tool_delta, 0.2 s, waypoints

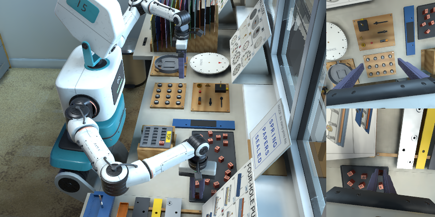R 76 1168 936, 0 100 0, -98 0 20, 17. L 48 1012 1578, 0 100 0, -12 0 -99, 128. Base. Camera 1958, -3 62 78, 100 5 0

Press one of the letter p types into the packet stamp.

R496503465500500500483 L500500500 B499500500
